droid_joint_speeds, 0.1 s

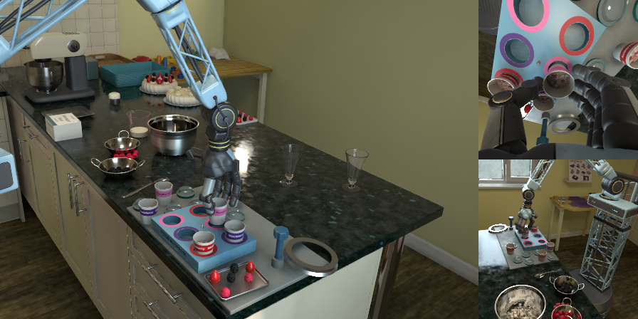R joints 22 49 -1 103 4 26 -36, 672 -259 124, 3 0 -100, 99 17 3, 52, tips 0 -38 176, 30 34 178, 0 38 178, -30 34 178. Torso joints 763. Camera -228 -998 782, 73 55 -41, 61 -79 5

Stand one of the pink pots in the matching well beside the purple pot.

[0.01, 0.12, 0.01, -0.02, 0.00, -0.10, 0.00, 0.76, 0.000, 0.019, -0.003, 0.000, 0.000, 0.000, 0.000, 0.000, 0.000, 0.000, 0.000, 0.000, 0.001]
